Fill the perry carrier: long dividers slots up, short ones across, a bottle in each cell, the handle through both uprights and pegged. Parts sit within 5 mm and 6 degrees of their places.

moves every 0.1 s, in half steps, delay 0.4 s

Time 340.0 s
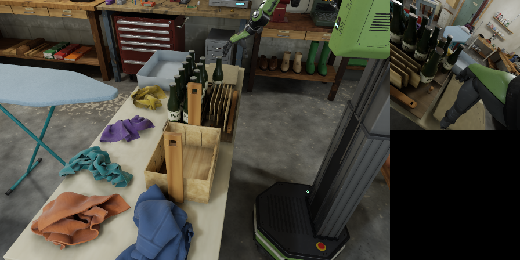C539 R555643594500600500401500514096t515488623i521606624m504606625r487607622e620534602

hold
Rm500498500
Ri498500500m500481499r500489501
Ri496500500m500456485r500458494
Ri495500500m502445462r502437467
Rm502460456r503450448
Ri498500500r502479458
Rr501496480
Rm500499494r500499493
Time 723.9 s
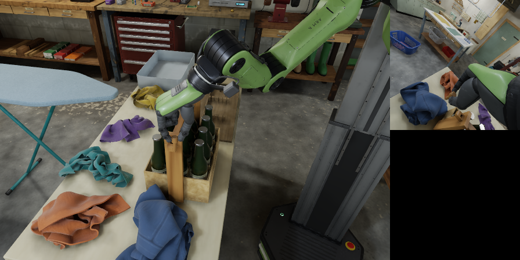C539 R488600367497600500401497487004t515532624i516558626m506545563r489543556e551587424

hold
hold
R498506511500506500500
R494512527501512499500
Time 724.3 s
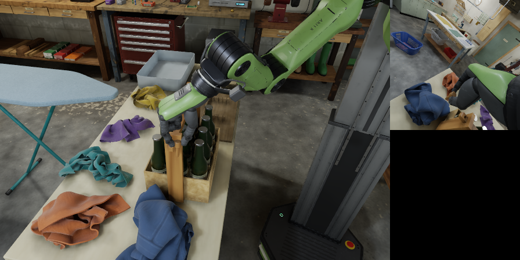C539 R489600364497600501401497485004t515532624i516558626m506545563r489543556e551587423

R490518542503520497500
R487520550501524496500
R486524560503530497500
R488526564503532497500
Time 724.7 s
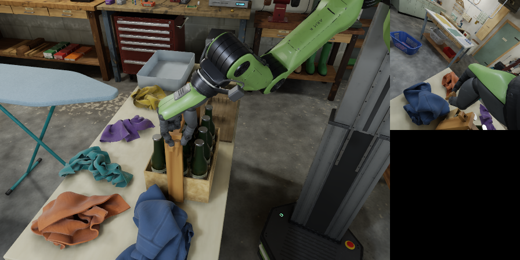C539 R489601366497600501401497488004t515532624i516558626m506545563r489543556e551587423

R488524562504530498500
R490522556504526498500
R493518544503522500500
R495514536503518500500
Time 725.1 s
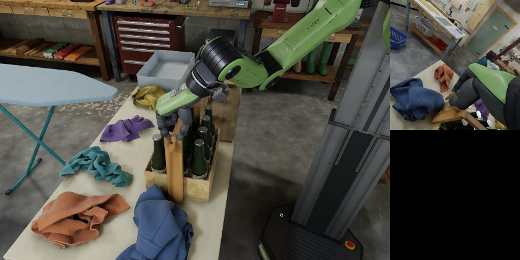C539 R486605377500600502400500507004t515532624i516558626m506545563r489543556e550587429

R496510529503514500500
R497508521503510500500
R498506514501506501500t503511497
R499502510501504501500
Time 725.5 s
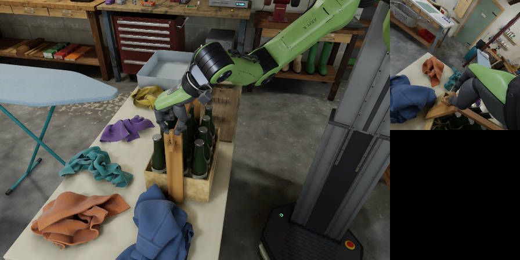C539 R484610387502600504403501525004t515532624i516558626m506545563r489543556e548587436

hold
R501500501500502500500
hold
hold
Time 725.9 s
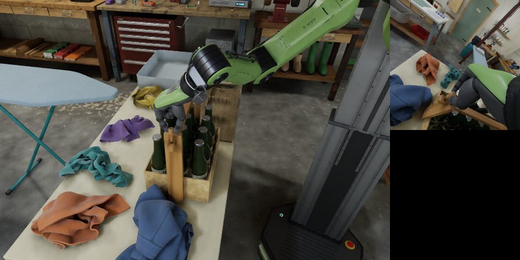C539 R483612391502600505405500531004t516532624i516558626m506545563r489543556e548587438

hold
Rt500511497
R500500500
R500504500
R500506500
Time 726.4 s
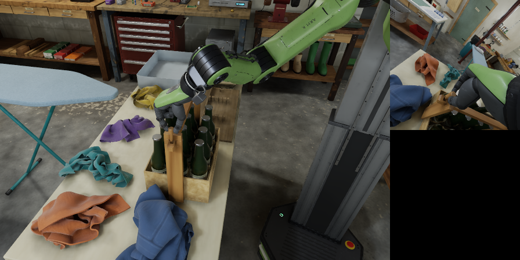C539 R483612392502600505405500532005t517532624i516558626m506545563r489543556e548587439

R500506500
R500506500
R500506500500498500500
R500506500
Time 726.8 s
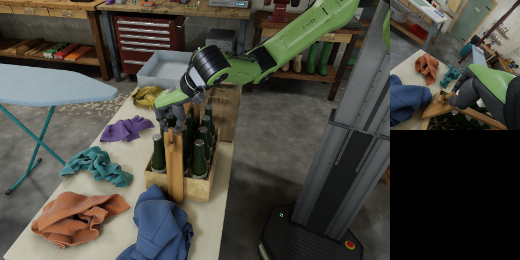C539 R483612392502600505405500532005t516532624i516558626m506545563r489543556e548587439

R500506500
R500506500
R500504500
R500502500
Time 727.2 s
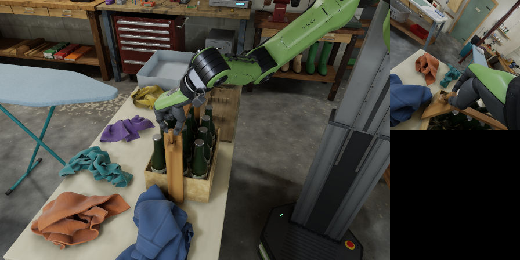C539 R483613392502600505405500531005t516532624i516558626m506545563r489543556e548588439

hold
hold
R501506499
R501512499500498500500
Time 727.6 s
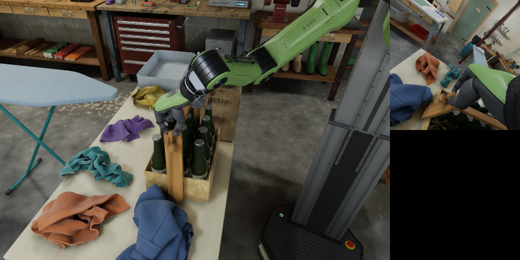C539 R483615392502600505405500531005t516532624i516558626m506545563r489543556e549588439

R501516499
R500516500500498500500
R500516500500498500500
R503516500500496500500
R501514499
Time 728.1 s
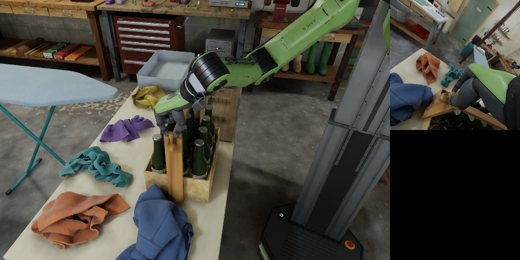C539 R483616392502600505405500531005t516532624i516558626m506545563r489543556e549588439

R500510500
R500506500
R500506500
hold
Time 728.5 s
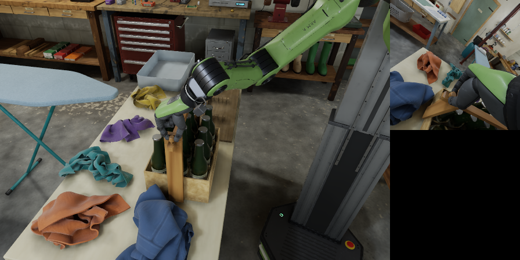C539 R483620392502600505404500529005t516532624i516558626m506545563r489543556e550590440

hold
Rt500508498i501491497
Rt500503499i500497499
Rt500499500i500501500
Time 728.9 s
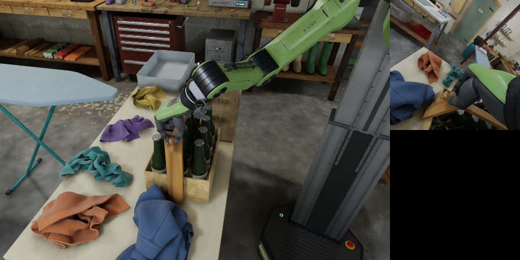C539 R483621392502600505404500529005t516532624i516558626m506545563r489543556e550590440

Rt500498500i500502500
Rt500497500i500503500
Rt500496500i499504500
Rt500495500i500507500m500498503r500498504
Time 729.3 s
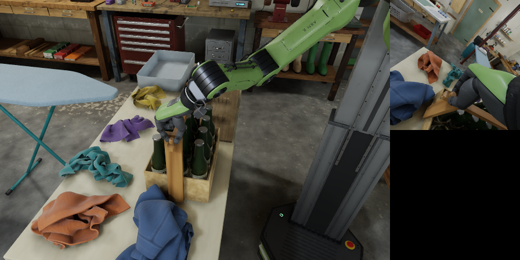C539 R483621392502600505404500529005t516532624i516559626m506545563r489543556e550590440

Rt499498500i499506500m500499504r500499505
Rm500499507r501499505
Rm500500504r501499506
R501498499m500498504
